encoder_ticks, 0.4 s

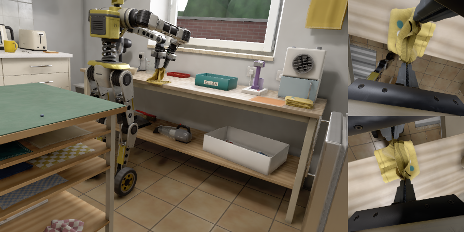R joints 71 35 -86 83 91 -71 -133, 480 -112 907, -7 31 -95, 4 95 31, 3. L joints 83 -11 -105 74 89 -80 87, 367 -110 909, -4 9 -100, 1 -100 -9, 3. Torso joints 478. Base. Camera -1304 -1325 1121, 82 50 -28, 54 -84 8
2860,2446,1071,2994,3087,1236,530,3,2994,1927,853,2892,3059,1137,3032,3,478,0,0,2048

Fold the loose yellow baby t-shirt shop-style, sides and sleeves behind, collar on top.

2862,2414,1079,2922,3136,1182,486,1,3002,1921,843,2887,3026,1148,3039,0,478,0,0,2048
